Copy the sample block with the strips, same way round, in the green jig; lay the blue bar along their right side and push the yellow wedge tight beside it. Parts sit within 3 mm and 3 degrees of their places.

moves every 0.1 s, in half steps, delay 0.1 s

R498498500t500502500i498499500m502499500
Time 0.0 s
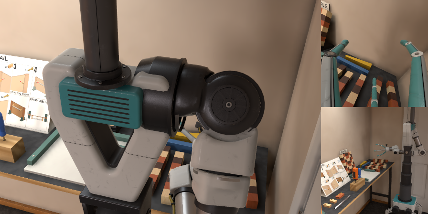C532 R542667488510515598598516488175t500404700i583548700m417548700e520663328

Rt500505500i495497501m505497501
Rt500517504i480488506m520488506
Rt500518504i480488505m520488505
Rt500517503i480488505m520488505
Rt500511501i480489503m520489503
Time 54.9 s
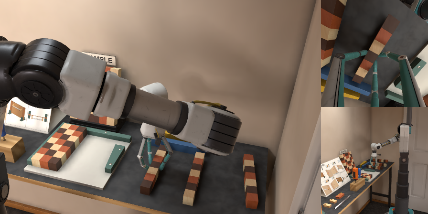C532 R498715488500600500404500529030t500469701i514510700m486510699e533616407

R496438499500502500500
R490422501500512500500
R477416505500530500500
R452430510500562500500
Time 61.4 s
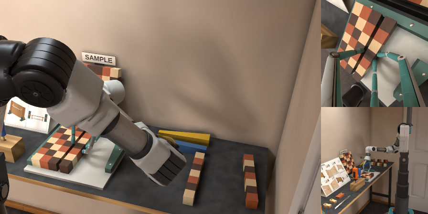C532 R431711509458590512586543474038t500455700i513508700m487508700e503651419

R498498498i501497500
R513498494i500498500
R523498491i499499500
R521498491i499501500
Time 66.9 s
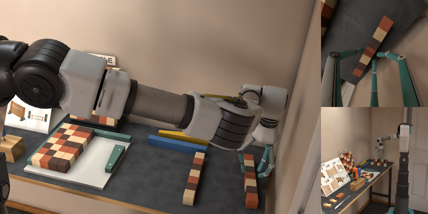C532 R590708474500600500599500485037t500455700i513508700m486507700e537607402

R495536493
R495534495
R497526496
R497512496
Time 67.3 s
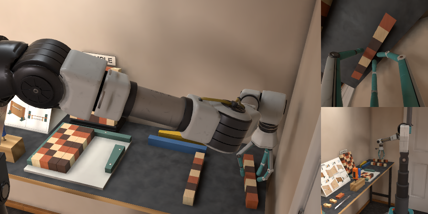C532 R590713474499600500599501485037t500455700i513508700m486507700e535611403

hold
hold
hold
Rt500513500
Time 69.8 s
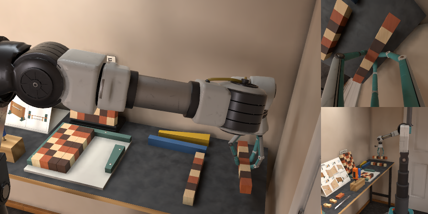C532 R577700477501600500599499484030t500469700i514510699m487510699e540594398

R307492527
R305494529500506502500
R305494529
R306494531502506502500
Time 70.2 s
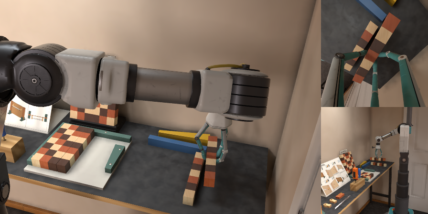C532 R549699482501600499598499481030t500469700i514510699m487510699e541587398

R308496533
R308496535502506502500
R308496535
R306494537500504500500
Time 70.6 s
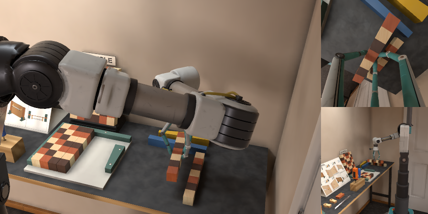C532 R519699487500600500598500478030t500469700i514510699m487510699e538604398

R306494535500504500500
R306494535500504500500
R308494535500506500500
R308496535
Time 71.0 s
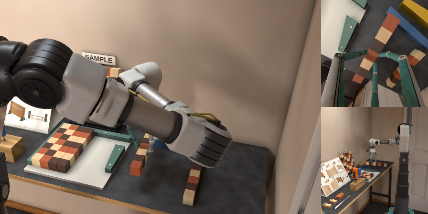C532 R489699493500600500597500476030t500469700i514510699m487510699e528625408

R308496535502506502500
R310496533e393580591
R327496530502504502500e398564585
R350500525500504500500e408548573
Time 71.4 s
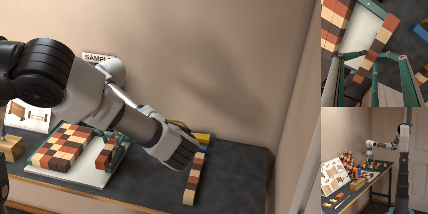C532 R460699500500600500596500473030t500469700i514510699m487510699e512642423

R395504516
R434510509
R469510502
R488508500
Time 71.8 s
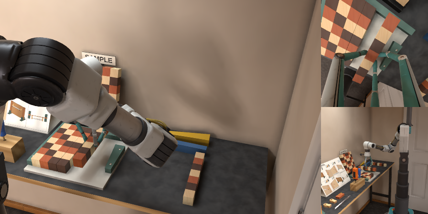C532 R444700503500600499596500471030t500469700i514510699m487510699e499648433

hold
hold
hold
hold
hold
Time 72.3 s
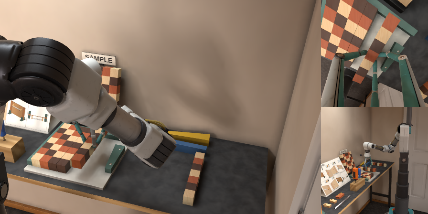C532 R443701503500600500596500472030t500469700i514510699m487510699e498649433

hold
R498498498
R498500500
hold
R498498500
hold
R498496498
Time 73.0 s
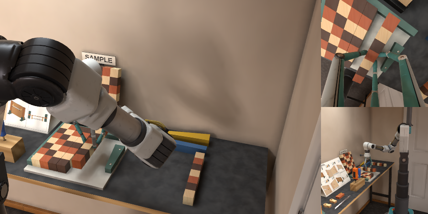C532 R443702503500600500596500472030t500469700i514510699m487510699e498649433

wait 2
R498502498
R497508496
R495526495500502500500
R493540495
R494550499
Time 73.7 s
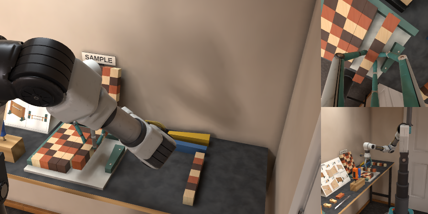C532 R443703503500600500596500471030t500469700i514510699m487510699e498649433

R498548502
R501534506
R503518508
R501506506
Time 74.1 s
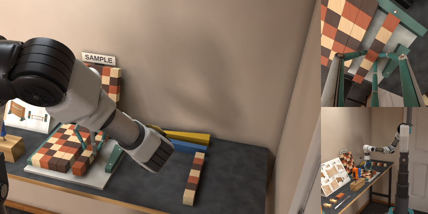C532 R443711503500600499596500471030t500469700i514510699m487510699e497651431

hold
hold
hold
Rt500484500i499496500m500496501
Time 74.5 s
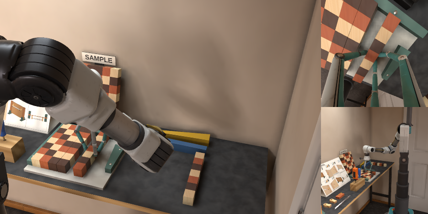C532 R443712504500600500596500471030t500469700i514510699m487510699e497651431

Rt500483500i499495500m500494501
Rt500482500i498495500m500494501
R496500497t500488499i499499500m500499500
Rt500499499i500502500m500502499
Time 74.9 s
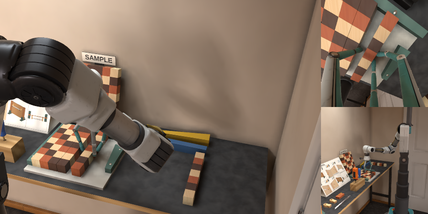C532 R443712504500600500596500471039t500450700i513504699m486504700e497651431

Rt500505500m500506499
Rt500508500m500504499
Ri501501500m500501500
Rt500502500
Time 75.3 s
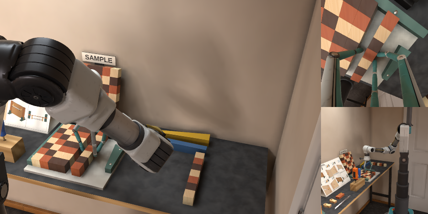C532 R443712504500600500596500471037t500455700i513507699m487509699e496651431

Rt500499500i500501500
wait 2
R502496498504500513500
R508496499509500527500
R516498498515498554500e576478413
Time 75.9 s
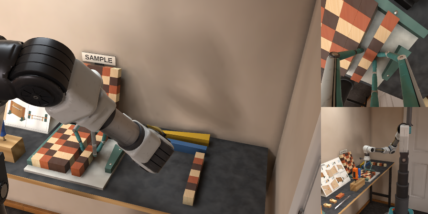C532 R443712504497600500596503471038t500455700i513508700m487508699e497651431

R520496499521498571500e587470388
R514494502520498563500e571472404
R499492506516500545500
R478492511
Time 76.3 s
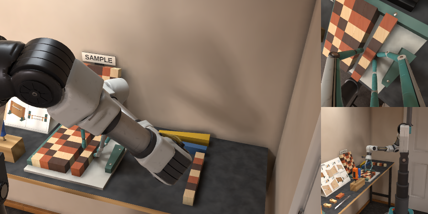C532 R444712505466593509590535474038t500455700i513508700m487508699e508648417

R464496513
R462498511i501498500m500499500
R471498506
R486498502i501497500
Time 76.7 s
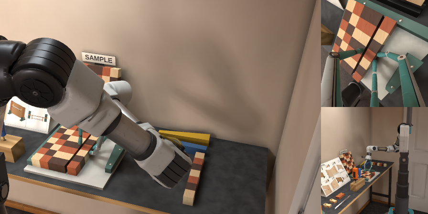C532 R439711507460591512587542474038t500455700i513508700m487508699e507649415

R498498500i501498500
R513498496
R523498493i500499500
R521498491i499501500
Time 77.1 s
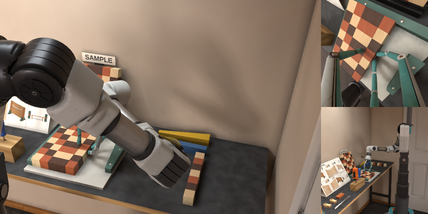C532 R439711507460591512587542474038t500455700i514506700m487508699e506649416

hold
hold
R500498498i500501500
hold
hold
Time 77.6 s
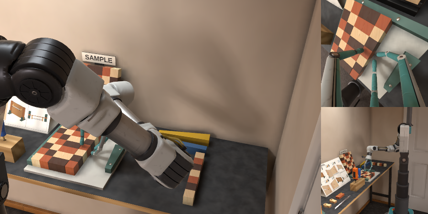C532 R441711506460591512587542474038t500455700i513508700m487508699e508648414

R498492498
R498482498
R500466498500498500500
R504450497500492500500
R525450493499472496500
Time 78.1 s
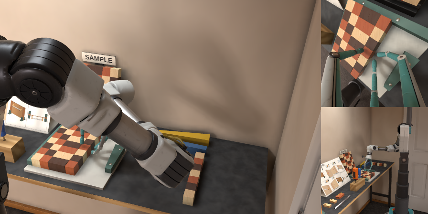C532 R441710506460591512587542475038t500455700i513508700m487508699e509647414

R552456489499446492500
R585472481500412488500
R610484474500384484500
R625490468504366482500
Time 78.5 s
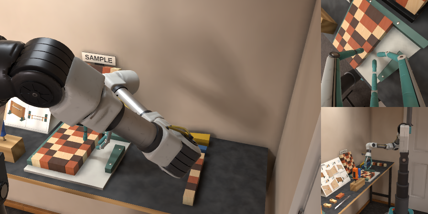C532 R448703504461592503592539495038t500455700i514508700m487507699e514641419

R632492463506356483500
R634492459510352483500
R635494457512352485500
R637494456516352488500
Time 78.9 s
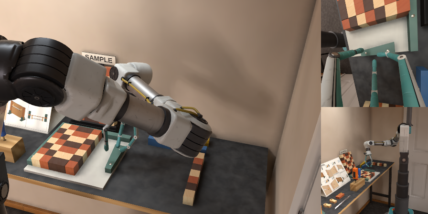C532 R469703498477596482574529560038t500455700i514508700m487507699e520631425

R637496454517352492500
R638496452519352496500
R638496450520352499500
R640496450520350503500
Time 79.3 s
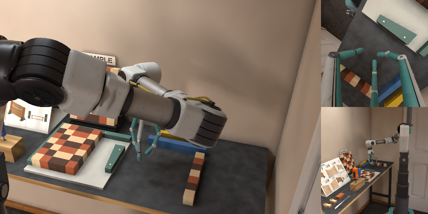C532 R492703491497598481510519598038t500455700i514508700m487507699e529620420

R642496450519350507500
R640496450517352510500
R635498453514360514500
R614504463510382513500
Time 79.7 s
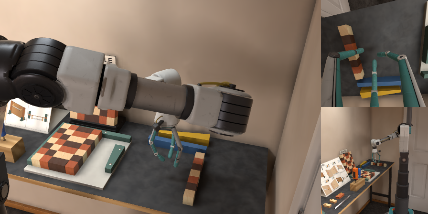C532 R515703484505600493436508576038t500455700i514508700m487507699e538600406

R589512471507408511500
R555520483505442507500
R528524490
R509520495502488500500
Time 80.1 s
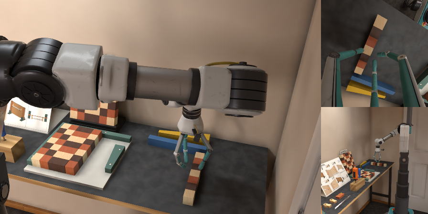C532 R530705479500600499405500531038t500455700i514508700m487507699e541586400

R503512496
hold
hold
hold
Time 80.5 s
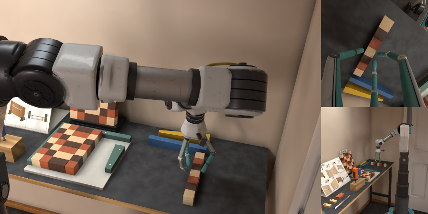C532 R532707479500600500403500526038t500455700i514508700m487507699e541587400

R496498499
hold
hold
hold
hold
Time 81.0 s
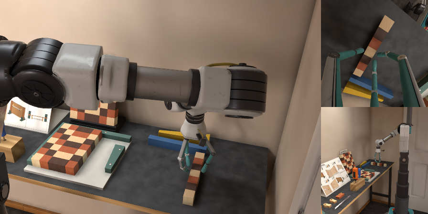C532 R531708479500600500404500526038t500455700i514508700m487507699e541587400

R496504497
R496512497
R494528497
R494538499
R494538497
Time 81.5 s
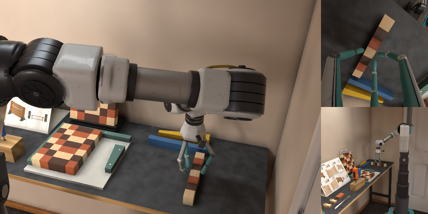C532 R531710479500600500404500526038t500455700i514508700m487507699e541588400

R496528497
hold
hold
hold
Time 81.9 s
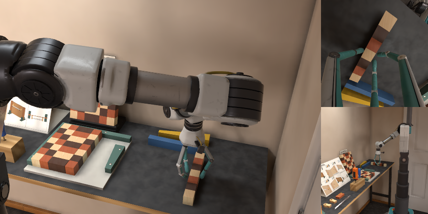C532 R531715479500600500404500526038t500455700i514508700m487507699e540593401

hold
Rt500514500
Rt500515500
Rt500516499
Rt500517498i500499500
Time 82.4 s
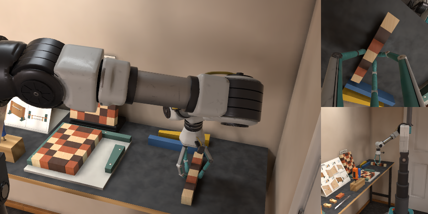C532 R531715479500600500404500526032t500464700i513508700m487508699e540593401

Rt500518498i500497500m500497500
Rt500519497i499494499m500494500
Rt500520495i499489498m500489499
Rt500521494i499484497m501485498
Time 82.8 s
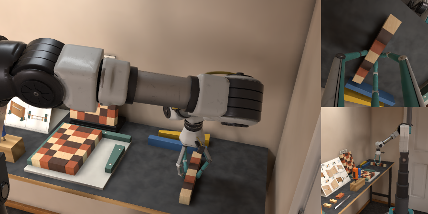C532 R531715479500600500404500526031t500471700i514512700m486512700e540593401

Ri498482497m501482497
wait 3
R500492498
R500484498
R498462498
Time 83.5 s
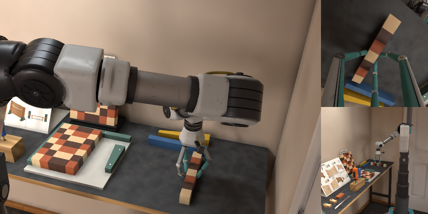C532 R531715479500600500404500526030t500469700i513510700m486510700e540593401

R496438499500502500500
R486420502500512500500
R471416506500530500500
R442430514500562500500
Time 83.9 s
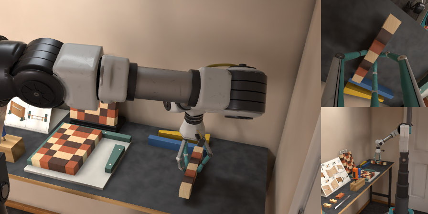C532 R530707479500600500404500529030t500469700i513510700m486510700e541588400

R415450519500594500500
R390470526500622500500
R377484530500638500500
R371492531500646500500
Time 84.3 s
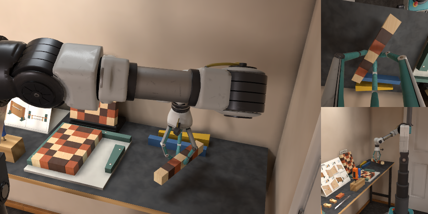C532 R518699482500600500429500571030t500469700i513510700m486510700e541587401

R369494533500648500500
R369496533500650500500e470602546
R367496533500650500500
R369496533500650500500
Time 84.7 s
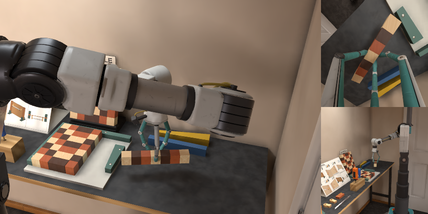C532 R498699488500600500500500600030t500469700i513510700m486510700e537603407

R367496533500650500500
R369496533500650500500
R369496533500650500500
R369496533500650500500
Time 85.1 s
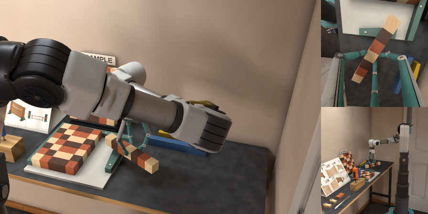C532 R478699493500600500572500569030t500469700i513510700m486510700e529621416

R371496531500648500500
R381498529500634498500
R400500523500614498500
R429506515502580498500
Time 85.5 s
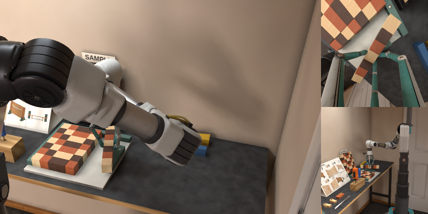C532 R459699499500600499600500500030t500469700i513510700m486510700e514639425

R459510507502548500500
R480510501502524500500
R492508499
hold
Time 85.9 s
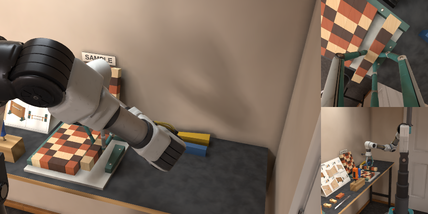C532 R452701501500600500596500473030t500469700i513510700m486509700e504647428

hold
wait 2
R496502497500498500500
R494510499
R492528499500496500500e501500496
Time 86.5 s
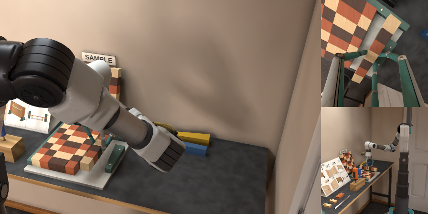C532 R452702501500600500596500472030t500469700i513510700m486509700e504647428

R492544499e499504494
R494552501e497504492
R497552504
R499536508
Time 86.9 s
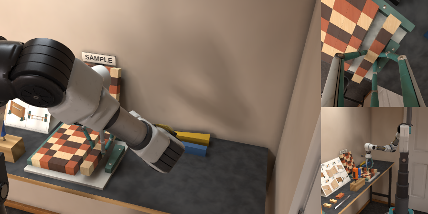C532 R451706501500600500596500473030t500469700i513510700m486509700e503648427

R501520508
hold
hold
R500502502
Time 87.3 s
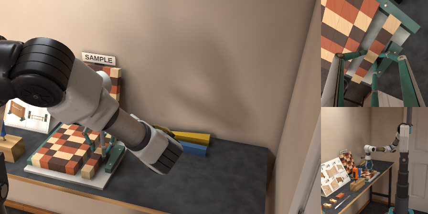C532 R451712502500600500596500473030t500469700i513510700m486509700e502649427

hold
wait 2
Rt500485500i501497500m502498499
Rt500484500i502495499m503496498
Rt500482500i502494499m503496498
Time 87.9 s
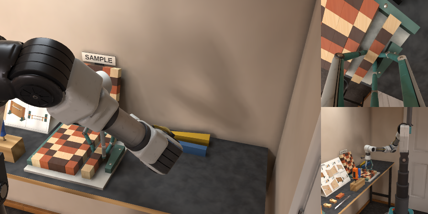C532 R451712502500600500596500473031t500466700i513509700m486509700e502649427

Rt500487499m501499499
Rt500498500i501499500m499501501
Rt500501500i499503500m499502501
Rt500504500i498506500m499502501
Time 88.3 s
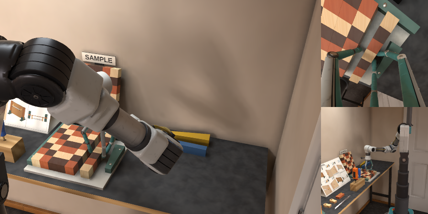C532 R452713502500600500596500473040t500450700i515504699m488506698e502649427

Rt500506500i499504500
Rt500504500i500501500
Rt500501499i500499500
hold
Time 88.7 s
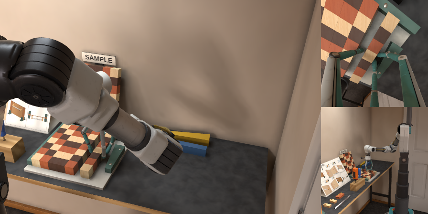C532 R451713502500600500596500473037t500455699i513509699m487507699e502649427

Rt500499500i500499500
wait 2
R503498496503500510500t500501500
R506496497507502525500
R513496494514502550500
R517494494517502567500
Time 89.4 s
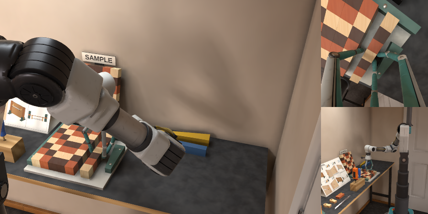C532 R451713503496600501596505473037t500455700i513508699m487507699e504648425

R510492497516502559500
R497490504513502540500
R477492509507502521500
R464494513
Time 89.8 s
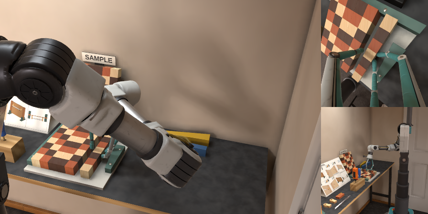C532 R451712503465593510589536474037t500456700i513508699m487508699e512645412

R462496511i500499501m499499500
R473496507
R486498502
R496498497i501498500
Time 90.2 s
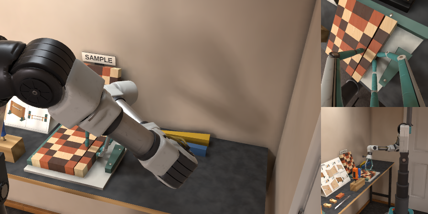C532 R446711505463592511588539474038t500456700i513508700m486508700e510646413

R511498495
R523498491i501499499
R523498493i500500499m501500500
Ri500501500
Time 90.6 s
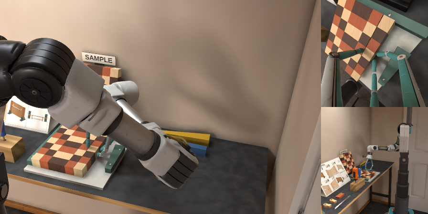C532 R448711504463592511588539474037t500456700i514507699m486507700e511646412

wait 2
Ri499500500
hold
R498496498
R498492498
R498484498
